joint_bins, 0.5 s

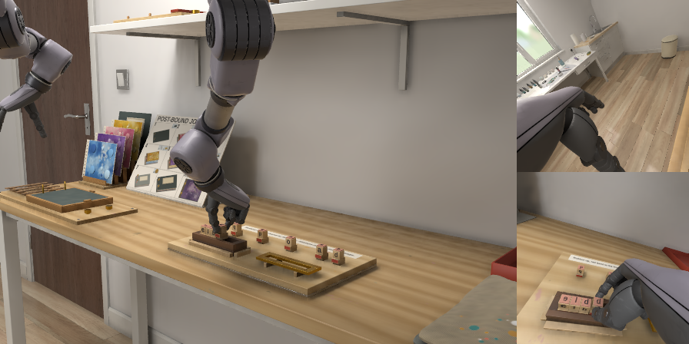R joints -31 3 90 135 44 -67, 212 -282 73, 29 9 -95, 25 -97 -1, 4, tips 16 31 124, 21 57 126, 5 44 68, -12 41 60, -27 39 55. L joints 28 -11 64 134 87 -82, 578 178 257, 16 -2 -99, -1 -100 2, 96, tips 15 12 123, 26 -105 124, 5 -106 125, -16 -106 122, -40 -102 103. Torso joints 766. Camera -960 -29 406, 95 -27 -17, -27 -96 0

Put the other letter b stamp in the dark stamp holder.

133 127 118 124 124 133 1 128 128 128 128 128 128 128 128 128 128 128 128 128 128 128 128 128 128 128 128 128 255 128 128 128 128 128 128 128 128 128 128 128 128 128 128 128 128
